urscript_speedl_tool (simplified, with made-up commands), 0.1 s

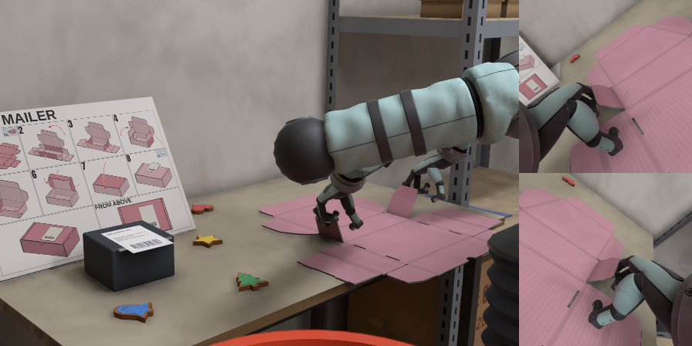R 366 431 1451, -9 97 -24, -62 14 77, 30, tips 13 10 91, 13 69 92, 5 37 63. L 162 431 1260, 25 97 7, 73 -14 -67, 31, tips 13 -10 91, 13 -69 91, 5 -36 62. Base. Camera 471, 0 25 97, 100 -1 0

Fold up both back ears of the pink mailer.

right: speedl(in_tool([0.130, -0.002, 0.008, 0.03, 0.22, -0.04]), a=5)
right: rq_move(159)
right: set_thumb([0.000, 0.000, 0.000])
right: set_index([0.000, 0.000, 0.000])
right: set_middle([0.000, 0.000, 0.000])
left: speedl(in_tool([0.121, 0.005, 0.011, -0.08, 0.27, -0.01]), a=5)
left: rq_move(159)
left: set_thumb([0.000, 0.000, 0.000])
left: set_index([0.000, 0.000, 0.000])
left: set_middle([0.000, 0.000, 0.000])
set_base([0.000, 0.000, 0.00])
